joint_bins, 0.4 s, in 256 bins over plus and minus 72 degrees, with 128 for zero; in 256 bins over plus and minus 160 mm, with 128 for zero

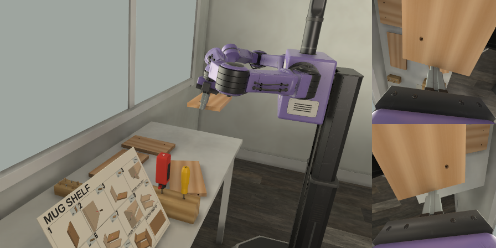R joints 82 54 103 128 39 120 -54, 419 -161 1085, 17 -4 -98, 98 -8 17, 0. L joints 95 45 90 121 50 109 -53, 440 116 1085, 17 1 -99, -98 7 -17, 0. Torso joints 846. Base. Camera 188 1368 1458, 23 -91 -34, -96 -27 7

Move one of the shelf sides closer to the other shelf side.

128 128 128 128 128 128 128 0 128 128 128 128 128 128 128 0 128 128 128 128
